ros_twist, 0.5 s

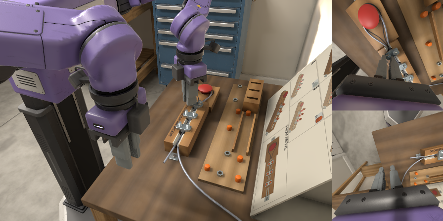R 418 -277 143, 0 0 -100, 1 100 0, 18. L 417 41 62, 0 0 -100, 76 -65 0, 12. Base. Camera 623 -520 472, -36 71 -60, 91 42 -5

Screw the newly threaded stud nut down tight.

right_twist: {linear: {x: 0.000, y: 0.000, z: 0.000}, angular: {x: 0.00, y: 0.00, z: 0.00}}
right_gripper: {position: 0.018}
left_twist: {linear: {x: -0.003, y: 0.020, z: -0.001}, angular: {x: 0.00, y: 0.00, z: -2.08}}
left_gripper: {position: 0.000}
cmd_vel: {linear: {x: 0.000, y: 0.000}, angular: {z: 0.000}}
